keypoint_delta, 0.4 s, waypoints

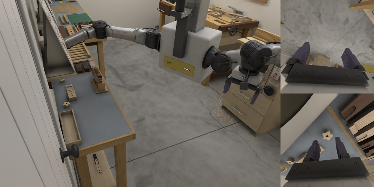R -516 705 1198, -5 100 0, 11 1 99, 46. L 401 468 654, 0 100 0, -76 0 65, 94. Base. Camera 784, 1 59 81, 100 -2 0

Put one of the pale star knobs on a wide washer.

R496551501503501496519500502 L500500500 B500500500
